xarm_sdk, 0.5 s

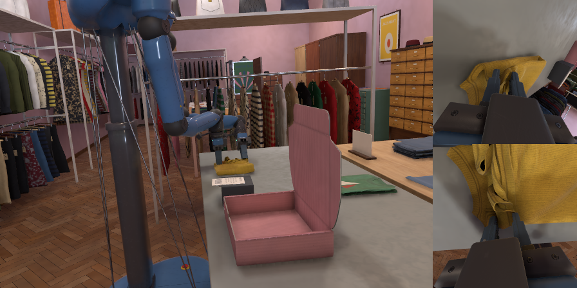R 299 130 38, 2 8 -100, 0 -100 -8, 28. L 429 141 38, 0 -67 -74, 0 -74 67, 21. Base. Camera 203 -1455 430, 5 98 -19, 100 -7 -7
right.set_servo_cartesian([299.0, 130.4, 37.8, -175.2, -1.1, -0.2])
right.set_gripper_position(254)
left.set_servo_cartesian([429.3, 140.5, 37.6, 137.6, 0.2, 0.1])
left.set_gripper_position(186)
base.move(0.0, 0.0, 0.0)

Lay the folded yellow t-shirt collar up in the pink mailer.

right.set_servo_cartesian([298.9, 131.8, 41.1, -172.5, -1.1, -0.2])
left.set_servo_cartesian([429.7, 146.4, 39.2, 137.7, 0.0, 0.1])
base.move(-0.1, -0.1, 0.0)
